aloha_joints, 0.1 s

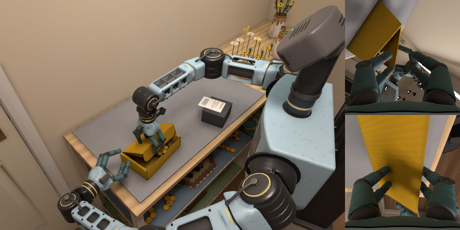R joints 89 8 -93 77 -91 87 84, 483 27 121, 1 -1 -100, -97 25 -1, 57, tips 18 -34 131, 19 40 131, -19 41 131, -19 -33 131. L joints 52 37 -58 50 -31 86 -60, 538 146 131, -9 -99 -9, 68 -13 72, 40, tips 18 28 131, 19 -28 131, -19 -28 131, -19 27 131. Torso joints 677. Base. Camera 148 548 846, 30 -66 -69, -91 -42 0
[0.915, 0.643, -1.021, 0.876, -0.543, 1.502, -1.042, 0.36, 0.018, 0.028, 0.131, 0.019, -0.028, 0.131, -0.019, -0.028, 0.131, -0.019, 0.027, 0.131, 1.549, 0.142, -1.616, 1.352, -1.595, 1.520, 1.463, 0.51, 0.018, -0.034, 0.131, 0.019, 0.040, 0.131, -0.019, 0.041, 0.131, -0.019, -0.033, 0.131, 0.677, 0.000, 0.000, 0.000]

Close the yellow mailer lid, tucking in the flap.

[0.918, 0.639, -1.022, 0.870, -0.544, 1.503, -1.042, 0.36, 0.018, 0.029, 0.131, 0.019, -0.029, 0.131, -0.019, -0.027, 0.131, -0.019, 0.028, 0.131, 1.564, 0.167, -1.698, 1.527, -1.766, 1.444, 1.637, 0.38, 0.018, -0.033, 0.131, 0.019, 0.033, 0.130, -0.019, 0.034, 0.131, -0.019, -0.031, 0.131, 0.677, 0.000, 0.000, 0.000]
